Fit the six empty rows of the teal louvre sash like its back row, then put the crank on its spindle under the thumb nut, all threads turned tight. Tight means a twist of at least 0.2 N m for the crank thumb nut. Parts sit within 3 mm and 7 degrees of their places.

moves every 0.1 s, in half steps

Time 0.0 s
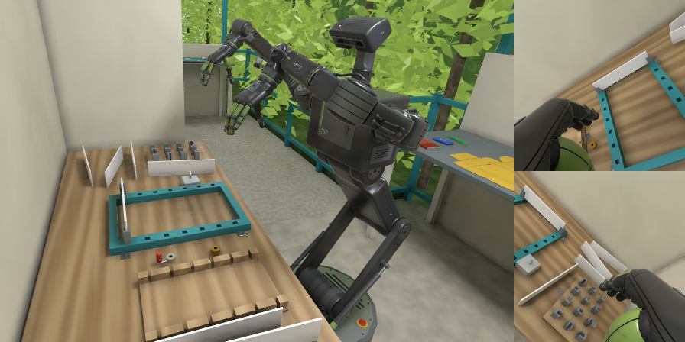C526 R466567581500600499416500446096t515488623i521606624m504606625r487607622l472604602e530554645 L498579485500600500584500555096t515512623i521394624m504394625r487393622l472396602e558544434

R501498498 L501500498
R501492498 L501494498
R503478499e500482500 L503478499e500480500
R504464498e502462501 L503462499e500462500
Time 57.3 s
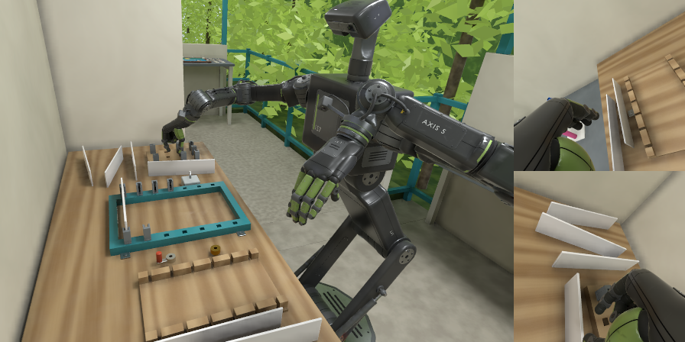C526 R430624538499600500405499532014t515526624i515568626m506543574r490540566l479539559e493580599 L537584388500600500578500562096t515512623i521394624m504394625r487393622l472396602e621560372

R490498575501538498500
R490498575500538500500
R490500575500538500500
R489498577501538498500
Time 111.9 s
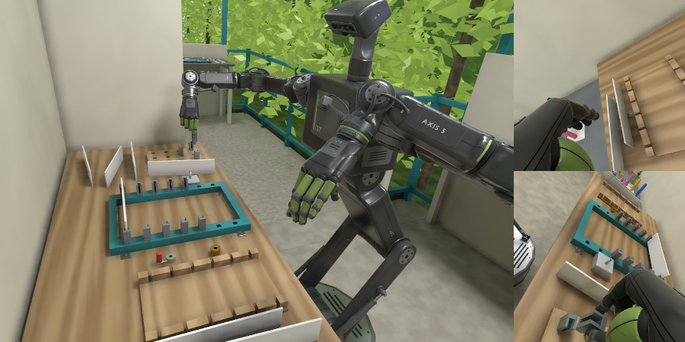C526 R444619568500600501516501401004t515533625i515561625m507544565r490541558l479540552e508569613 L537584389500600500578500562096t515512623i521394624m504394625r487393622l472396602e621560372

R517500439497538501500
R514500440500538500500
R514500440500538500500
R514500440500538500500
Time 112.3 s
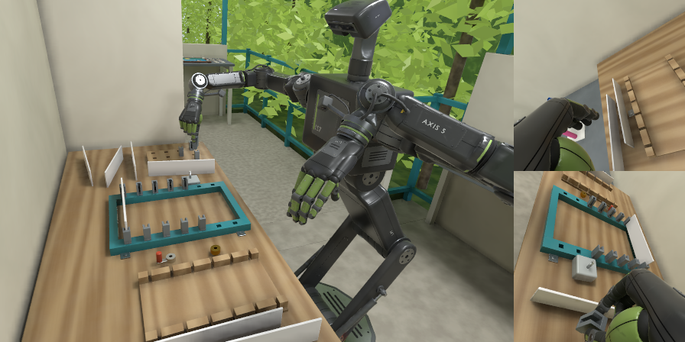C526 R447619555500600501488501401005t515533625i515561625m507545565r490542558l478541552e512566617 L537584389500600500578500562096t515512623i521394624m504394625r487393622l472396602e621560372

R517500439500538500500
R517500439500540500500
R516500441500540500500
R514500440498538499500
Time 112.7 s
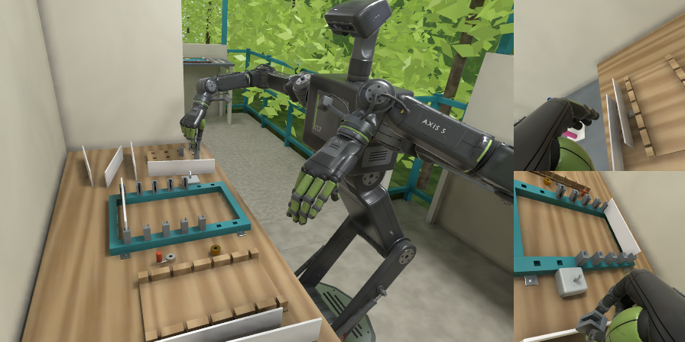C526 R451619541500600501459501409005t515533625i515561625m507545565r490542558l478541552e513565617 L537584389500600500578500562096t515512623i521394624m504394625r487393622l472396602e621560372

R515500438498538499500
R515500438500538500500
R516500441500540500500e468516479
R514500440500540500500e460518470
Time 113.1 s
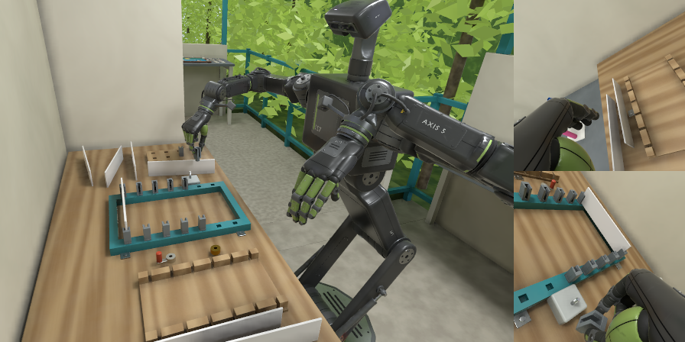C526 R455619528500600501435500424005t515533625i515561625m507545565r490542558l478541552e508569613 L537584388500600500578500562096t515512623i521394624m504394625r487393622l472396602e621560372

R514500440500538500500
R515502438501538498500
R513502441502538501500
R513512448502534501500
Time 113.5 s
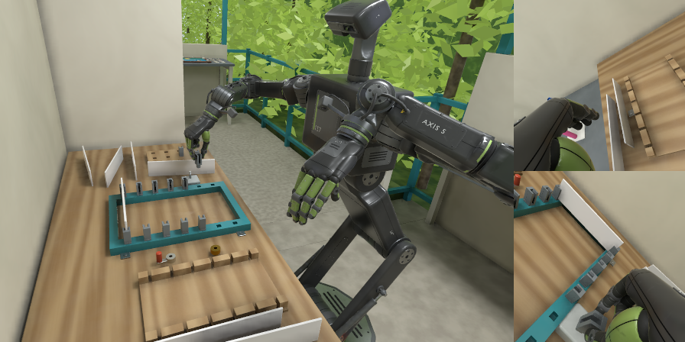C526 R458619514500600501416500445005t515533625i515561625m507545565r490542558l478541552e497576603 L537584388500600500578500562096t515512623i521394624m504394625r487393622l472396602e621560372

R512524457500528500500
R508534470500520500500
R505538482500514500500
R503532492
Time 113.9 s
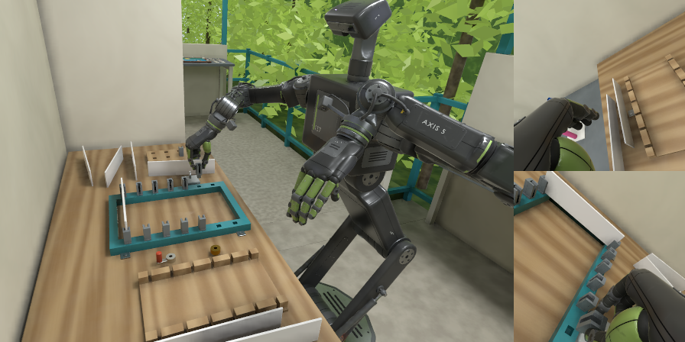C526 R459626507500600501408500460005t515533625i515561625m507545565r490542558l478541552e491583595 L537584388500600500578500562096t515512623i521394624m504394625r487393622l472396602e621560372

R503524499
R502512501
hold
hold
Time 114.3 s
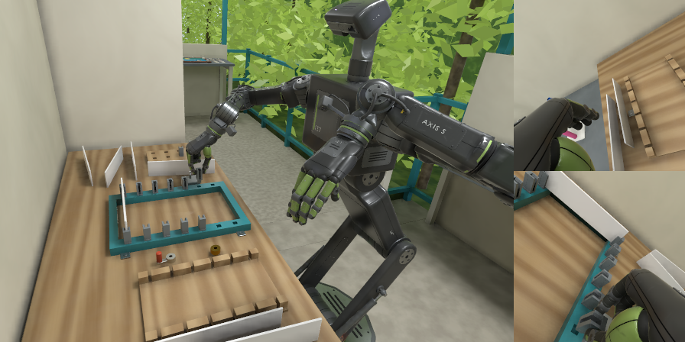C526 R460629507500600501408500460005t515533625i515561625m507545565r490542558l478541552e491584594 L537584388500600500578500562096t515512623i521394624m504394625r487393622l472396602e621560372

R499506502502502501500
R499512502
R499514502502502501500
R500512500
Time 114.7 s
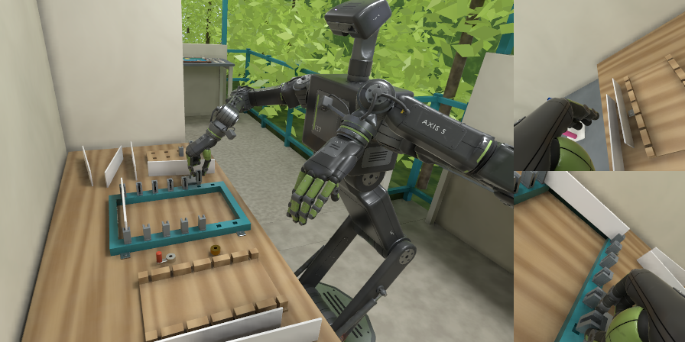C526 R459632507499600502408500462005t515533625i515561625m507545565r490542558l478541552e491585594 L537584388500600500578500562096t515512623i521394624m504394625r487393622l472396602e621560372

R502508501
R502502501
hold
hold
R502500501500502500500
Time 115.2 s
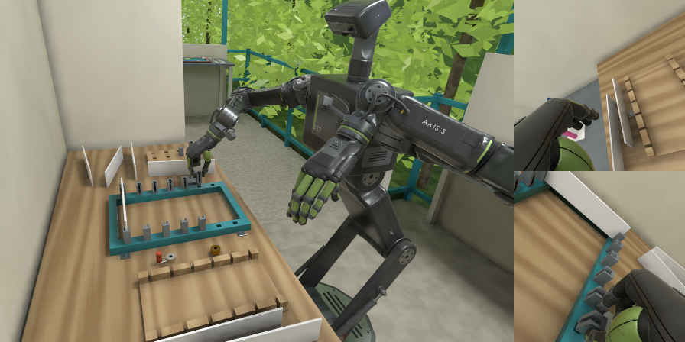C526 R459632507499600502408500462005t515533625i515561625m507545565r490542558l478541552e491586594 L537584388500600500578500562096t515512623i521394624m504394625r487393622l472396602e621560372

hold
R502504501
R502510501
R502518501
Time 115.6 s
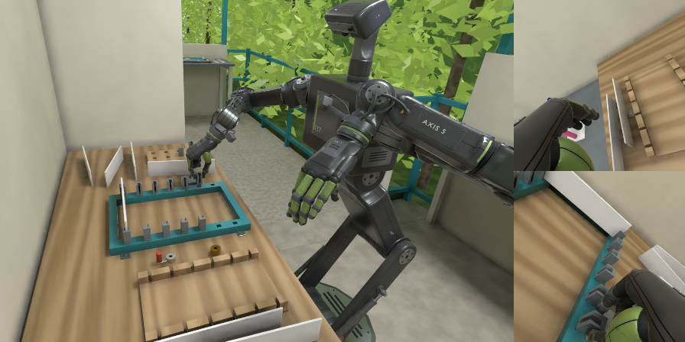C526 R460634507499600502407500463005t515533625i515561625m507545565r490542558l478541552e491586594 L537584388500600500578500562096t515512623i521394624m504394625r487393622l472396602e621560372

R500522500
R500514500
R502504501497500501500
hold
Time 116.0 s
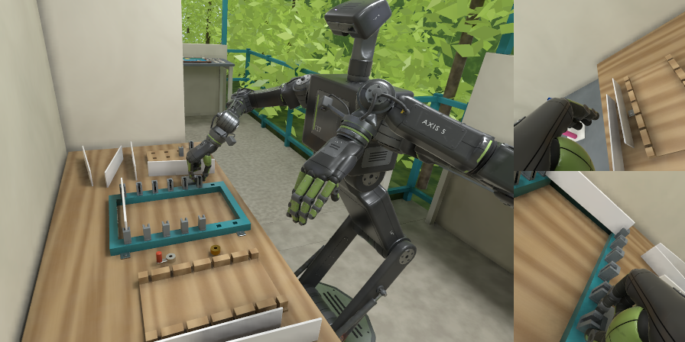C526 R460637507499600501407500462005t515533625i515561625m507545565r490542558l478541552e492587594 L537584388500600500578500562096t515512623i521394624m504394625r487393622l472396602e621560372

R502500501500500500500
R500500500t500507498i501494499
Rt500502500i500498500
Rt500499500i500501500
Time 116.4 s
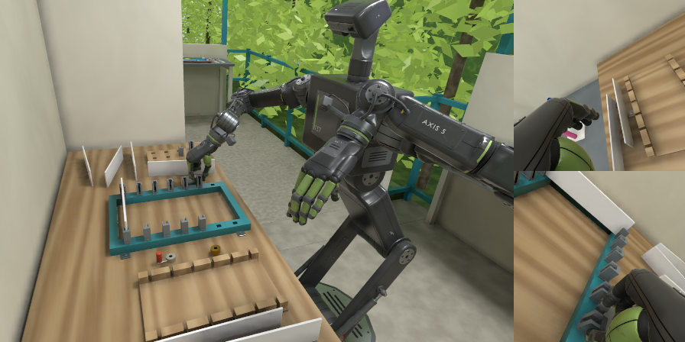C526 R460637507499600501407500462006t515532625i515562626m507545565r490542558l478541552e492587594 L537584388500600500578500562096t515512623i521394624m504394625r487393622l472396602e621560372

Rt501496500i500503500
Rt501495500i500505500
Rt501493499i500507499m500500502r500500502l500499503
Rt500495500i500503500m500497504
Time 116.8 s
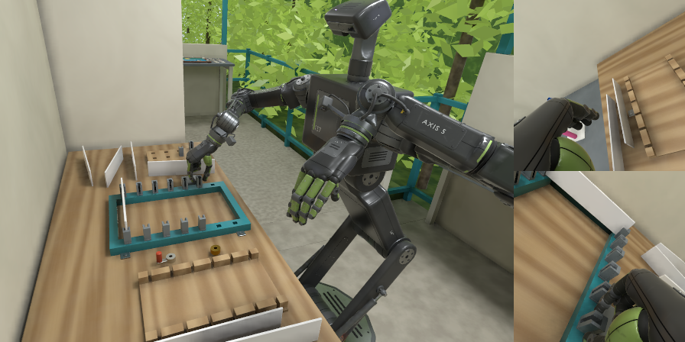C526 R460637507499600501407500462014t516527625i515568625m507545566r490541559l478541553e492587594 L537584388500600500578500562096t515512623i521394624m504394625r487393622l472396602e621560372

Rt500498500m500498505r500499506
Rm499500507l501498503
R500494500m499502504r500499505l501498503
R500486500m500501504r500500502l501499503
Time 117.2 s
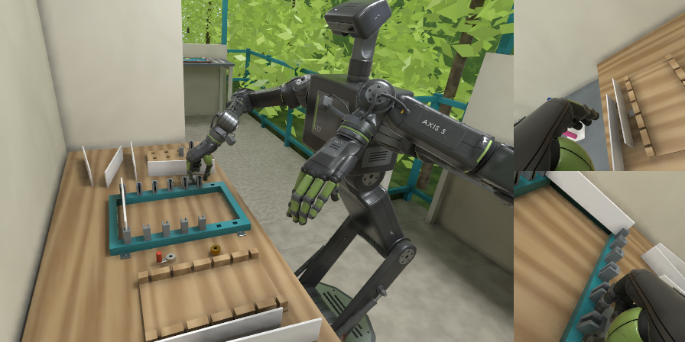C526 R460636507499600501407500462015t515525625i515568626m506544572r490540565l479538557e492587594 L537584388500600500578500562096t515512623i521394624m504394625r487393622l472396602e621560372

R502470501m500500502r500500502
R502458501l500500501
R500448500l500500501
R500446500
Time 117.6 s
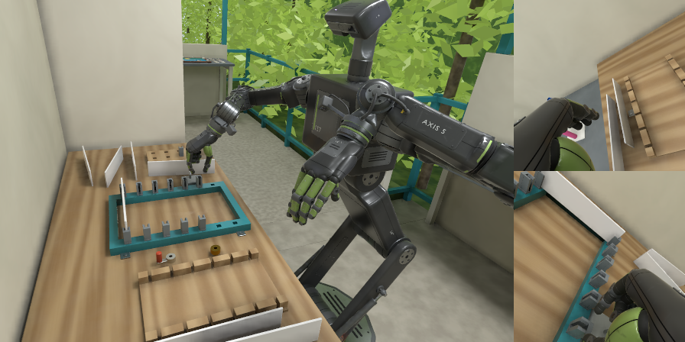C526 R459626507499600501407500462015t515526625i515568626m506543574r490540566l478538559e491585594 L537584388500600500578500562096t515512623i521394624m504394625r487393622l472396602e621560372

R502456501
R502468501
R502484501
R500494500
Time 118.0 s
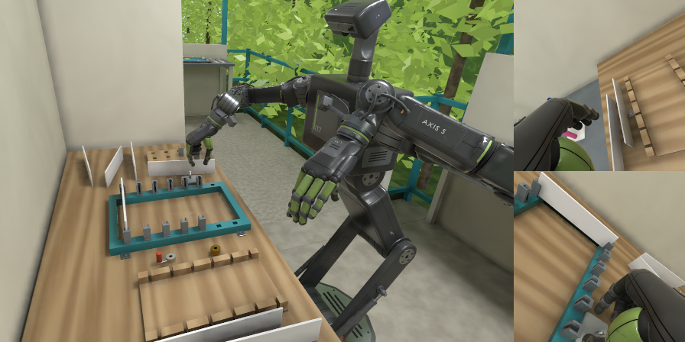C526 R460621507499600501407500462015t515526625i515568626m506543574r490540566l478538559e490582593 L537584388500600500578500562096t515512623i521394624m504394625r487393622l472396602e621560372

hold
hold
B499500500
B491505500
B478513499
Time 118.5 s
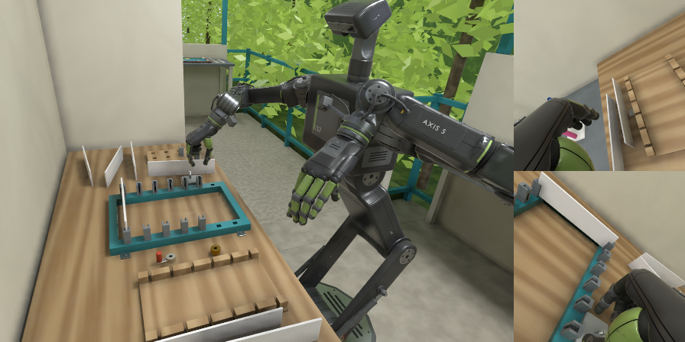C526 R460621507500600501407500462015t515526625i515568626m506543574r490540566l478538559e491582593 L537584388501600500578499562096t515512623i521394624m504394625r487393622l472396602e623560372

L510498499501500503500 B466520498
B459524498
B460524498
B468519498
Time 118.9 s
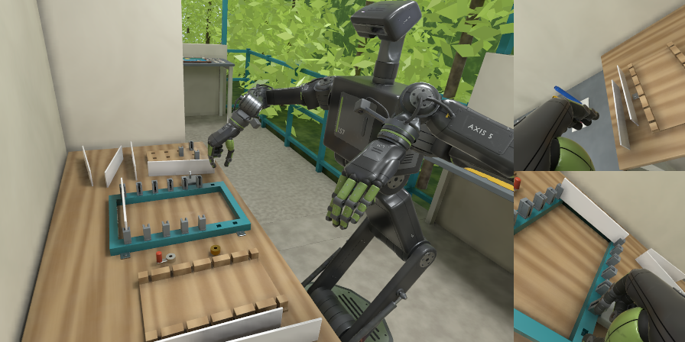C526 R481620505499600501407499463015t515526625i515568626m506543574r490540566l478538559e511582591 L557584386499600500579501562096t515512623i521394624m504394625r487393622l472396602e642560370

B483510499
hold
hold
hold
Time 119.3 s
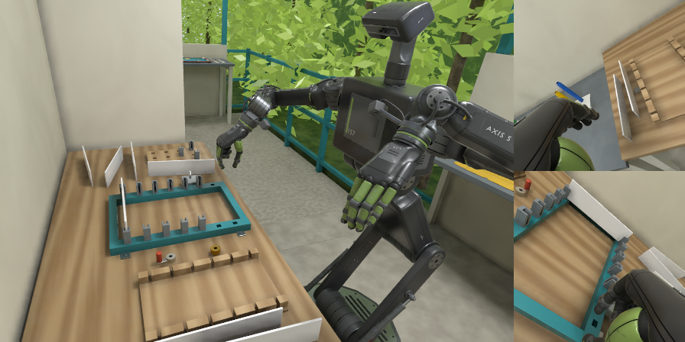C526 R484621505499600501407500463015t515526625i515568626m506543574r490540566l478538559e516582591 L561584386500600500579500561096t515512623i521394624m504394625r487393622l472396602e646560369

hold
hold
hold
hold
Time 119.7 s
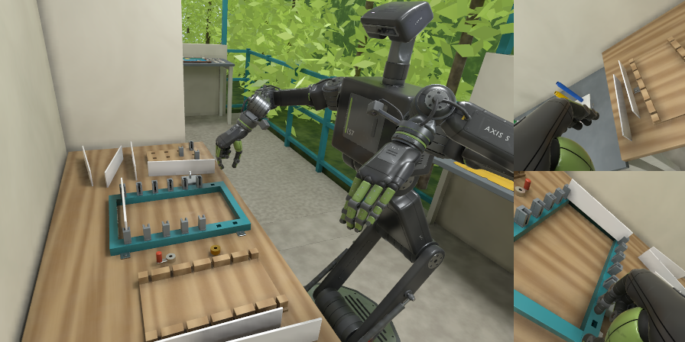C526 R485621505499600501407500463015t515526625i515568626m506543574r490540566l478538559e515582591 L561584386500600500579500562096t515512623i521394624m504394625r487393622l472396602e646560369

hold
R492500512t500499500i500501500
R483498525
R469498542
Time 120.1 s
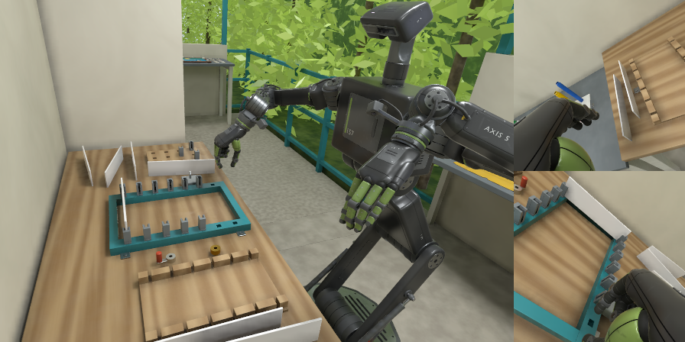C526 R483621507499600501407500463016t515525625i516569626m506543574r490540566l478538559e517581593 L561584386500600500579500561096t515512623i521394624m504394625r487393622l472396602e646560369

R456498558
R445500574
R436498585497498501500
R431498588
